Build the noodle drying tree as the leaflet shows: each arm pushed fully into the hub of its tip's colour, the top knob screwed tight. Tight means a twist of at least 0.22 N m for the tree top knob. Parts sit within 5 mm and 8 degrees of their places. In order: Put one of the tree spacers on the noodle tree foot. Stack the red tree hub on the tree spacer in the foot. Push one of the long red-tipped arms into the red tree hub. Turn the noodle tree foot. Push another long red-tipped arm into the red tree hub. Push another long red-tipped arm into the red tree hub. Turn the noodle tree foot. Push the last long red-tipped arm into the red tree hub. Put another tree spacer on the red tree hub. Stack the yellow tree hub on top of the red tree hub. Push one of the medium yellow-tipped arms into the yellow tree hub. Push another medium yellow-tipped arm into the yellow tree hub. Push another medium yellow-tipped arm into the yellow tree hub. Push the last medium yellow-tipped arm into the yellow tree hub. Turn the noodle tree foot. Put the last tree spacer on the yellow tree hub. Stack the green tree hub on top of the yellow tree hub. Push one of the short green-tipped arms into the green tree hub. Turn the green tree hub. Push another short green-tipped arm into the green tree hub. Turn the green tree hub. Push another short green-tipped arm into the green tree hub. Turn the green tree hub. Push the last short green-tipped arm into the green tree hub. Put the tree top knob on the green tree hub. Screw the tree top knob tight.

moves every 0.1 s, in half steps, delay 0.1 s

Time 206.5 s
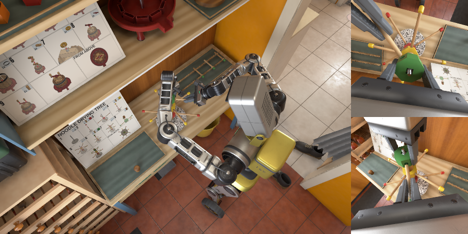C564 R509799427424565508510500600009e603775472 L488801429500600500423500436059e488748357

R488500501
R490500500
R490500500
R488500501
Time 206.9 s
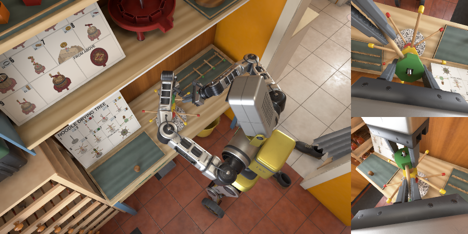C564 R507799427424565508510500600009e601775471 L488801429500600500423500436059e488748357

R488500503
R488500503
R488498501
R490498500
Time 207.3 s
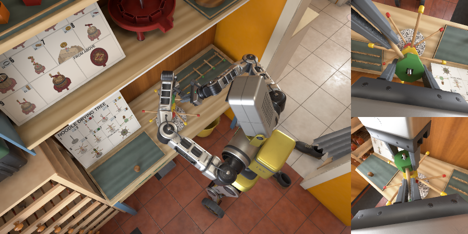C564 R504799427424565508510500600009e598775471 L488801429500600500423500436059e488748357

R492500500
hold
hold
R494500502498500502517
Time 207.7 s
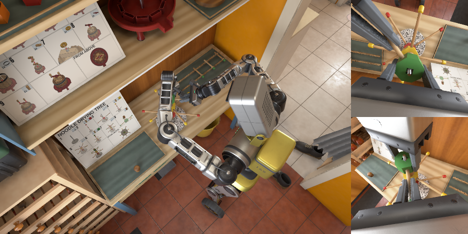C564 R503799427424565508510500599009e598775471 L488801429500600500423500436059e488748357

hold
R496502500500500500500
hold
R502496500
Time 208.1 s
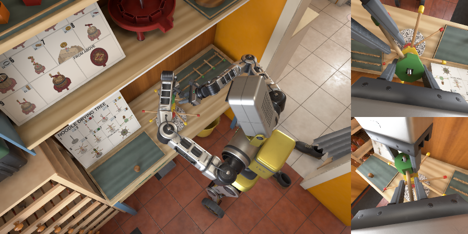C564 R502799427424565507510500599026e598775470 L488801429500600500423500436059e488747357

R506486500
R512476503
R523464513500504500500
R531460529500508500500
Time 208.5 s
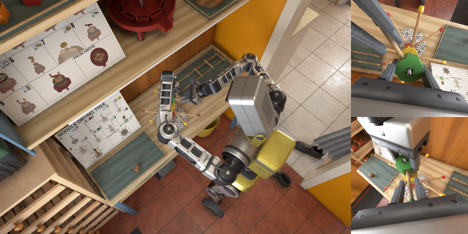C564 R505794429424564508511500599026e600772472 L488801429500600500423500436059e488748357

R541468554500514500500
R546486578500522500500
R548508596500526500500
R549530604500528500500 L500498500
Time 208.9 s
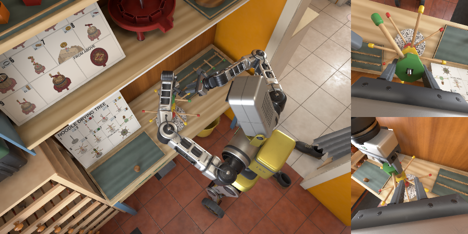C564 R514790442425564518523500597026e609770474 L488801429500600500423500436059e488748357

R549546604500528500500 L500492500
R547556600500528500500 L498484500
R547562598500526500500 L500474500
R546566596500526500500 L500470498500496500500
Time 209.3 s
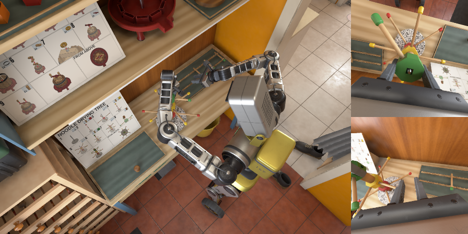C564 R524800464431564532543501590026e627771473 L488798429500600500423500436059e489747357

R544570592500526500500 L500472498500488500500
R542574590500524500500 L498476500500476500500
R542578586502522500500 L498484500500460500500
R542584580502522500500 L500490500500446500500
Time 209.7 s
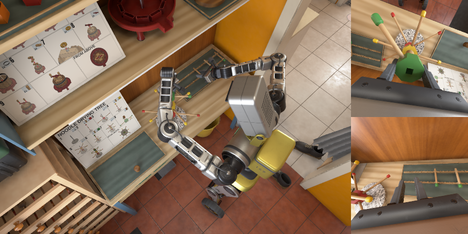C564 R533816485438564545559501581026e638773471 L488793429500600500432500427059e489744357

R540588576500522500500e506516494 L502498500500440498500
R535590570500520500500e498516496 L500500500500440498500
R531584561500518500500 L500500500500438500500
R526572551500514500500 L500500500500438500500
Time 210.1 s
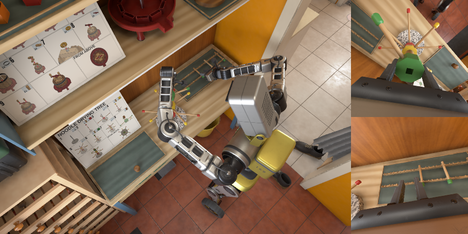C564 R541836501446564554571501571026e640777469 L488792429500600500471500404059e490743357

R518548535500510500500 L500500500500438500500
R509528520500506500500 L500500500500438500500
R504514510 L500500500500438500500
R502506504 L500500500500440500500
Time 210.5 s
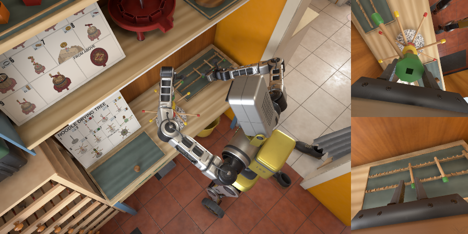C564 R545845508449564557575501566026e638781469 L488792429500600500524500403059e490742357

R502502502 L500498500500440500500
L500500500500446500500
L500500500500460500500
L502500500500474500500
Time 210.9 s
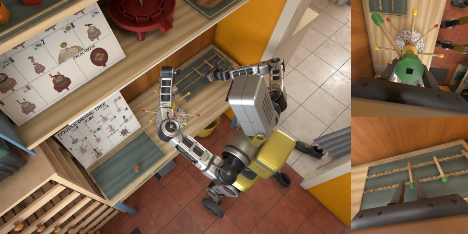C564 R545846508449564557575501566026e638781469 L488792429500600500559500419059e490741357

L502500500500488500500
hold
hold
R494510508 L500502500
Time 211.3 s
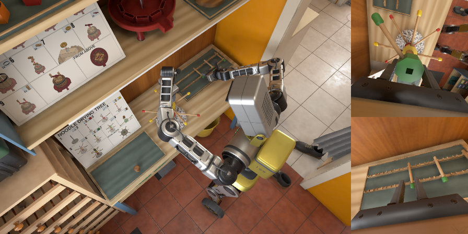C564 R545846508449564557575501566026e638781469 L488792429500600500563500423059e490741357

R487522517 L500504500
R477538525 L498510500
R470548535 L498514498
R470550535 L500518500
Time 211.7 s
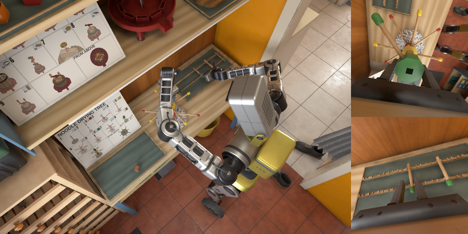C564 R541852513449564557575501566026e634784469 L488794429500600500563500423059e490742357

R473544531 L500524500
R483532523 L500524500
R491518514 L500520498
R496508506 L500516498
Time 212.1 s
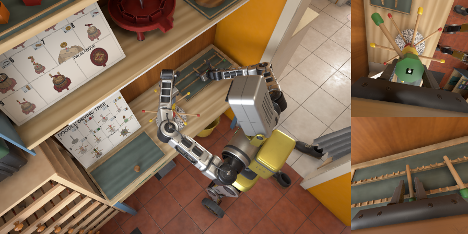C564 R536860519449564557575501566026e625790468 L488798429500600500563500422059e489744357

L498512500
hold
L500502500
hold
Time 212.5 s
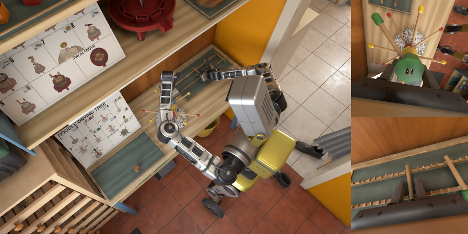C564 R536861519449564557575501566026e624791468 L488800429500600500563500423059e489745357

R500500500500500498474
hold
hold
hold
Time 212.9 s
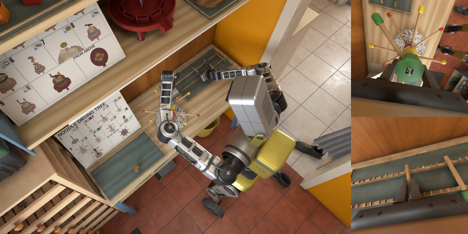C564 R536861519450565557575500566009e624790468 L488801429500600500563500423059e489745357

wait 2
R500488500
R498476496
R495460482500496500500
R492448464500492500500
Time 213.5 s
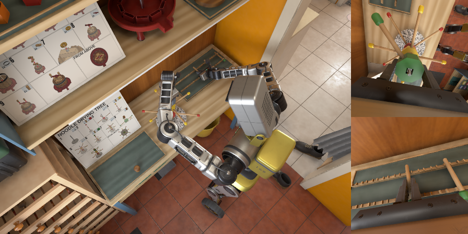C564 R535856518449565557575500567009e625788469 L488801429500600500563500423059e489745357

R489438440500486500500
R484438419500482500500
R482438407500478500500
R479440399500476500500
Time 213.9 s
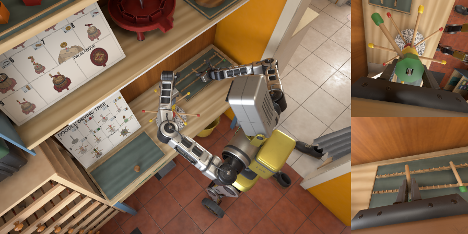C564 R533844504443564551567500574009e630783470 L488801429500600500563500423059e489745357

R477440395500474500500
R477440393500474500500
R479440395500476500500
R479440395500476500500
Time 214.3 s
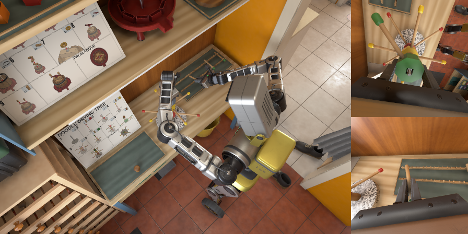C564 R529830481435564540552500585009e634779470 L488801429500600500563500423059e489745357

R479440395498474500500
R479440395498474500500
R479440395500476500500
R479440395500476500500
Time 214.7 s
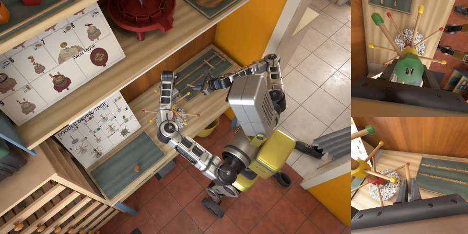C564 R525817458428564527535500594009e631776472 L488801429500600500563500423059e489745357

R479438395500474500500
R479440397500476500500e436484509
R474450411500480500500 Le502494500
R469460429500482500500
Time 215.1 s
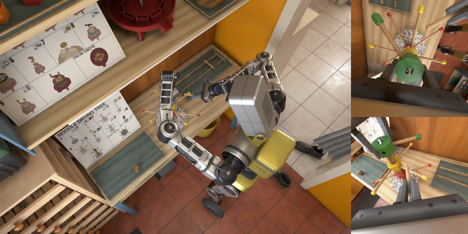C564 R519803433424564513516500599009e615774473 L488801429500600500563500423059e489745357

R462472456498488500500
R459484478498494500500
R468494493
R480498501
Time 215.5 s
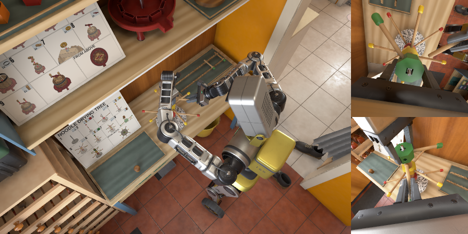C564 R512799427424565508510500599009e606773473 L488800429500600500563500423059e489744357

R490500502
hold
R498500500
hold
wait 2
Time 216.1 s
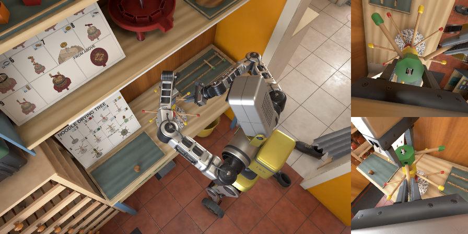C564 R510799427424564508510500599009e603773472 L488801429500600500563500423059e489744357

hold
R498500500
R494500498
R490500498
R488500501
R488500503
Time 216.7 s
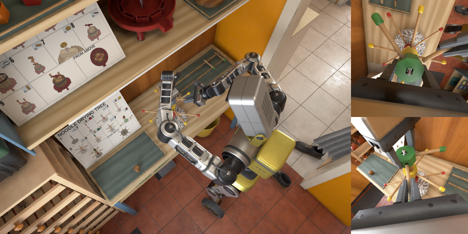C564 R509799427424564508510500599009e602773472 L488801429500600500563500423059e489744357

R490500500
R490500500
R488500501
R488500501
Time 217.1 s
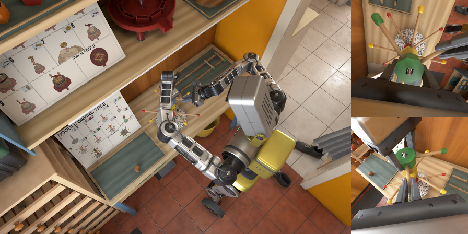C564 R506799427424565508510500599009e600773472 L488800429500600500563500422059e489744357

R488498501
R488498501
R488500501
R488500501
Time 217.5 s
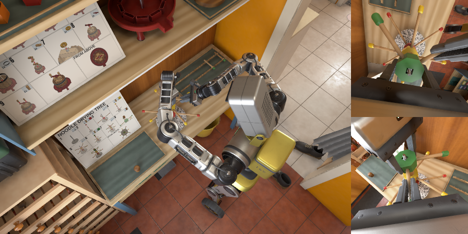C564 R504799427424565508511501599009e599773471 L488800429500600500563500423059e489744357

hold
L500500500
R492500500
hold
R498500500500500500500
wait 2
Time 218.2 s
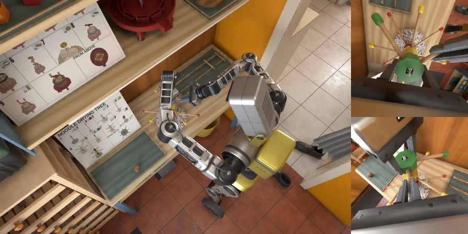C564 R503799427424565508511500599009e598773471 L488800429499600500563500423059e489744357

hold
hold
R500500500 L500498500
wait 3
R500500500500500500517
hold
hold
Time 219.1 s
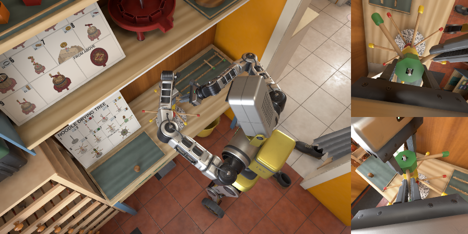C564 R503799427424565508511500599010e598773471 L488800429500600500563500423059e489744357

hold
R500496500
R502484500
R508472504
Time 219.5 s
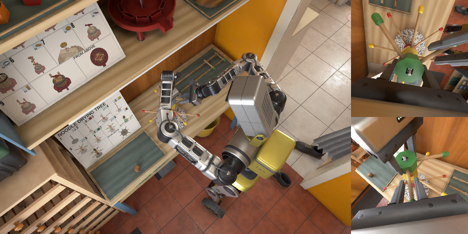C564 R503798427424565508511500599026e598772471 L488800429500600500563500423059e489744357

R523464517500504500500
R538462536500508500500
R551470562500514500500
R560486583500518500500 L500498500
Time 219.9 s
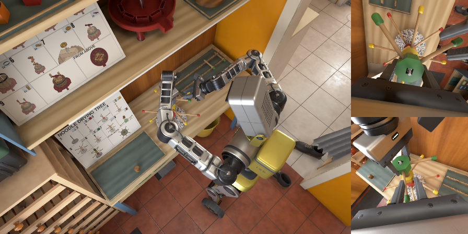C564 R509790433425565511515500599026e603768473 L488800429500600500563500423059e489744357

R563504599500522500500 L500494500
R563522607500524500500 L500486500
R563534607500524500500 L500476500
R563542605502524500500 L500468500500496500500
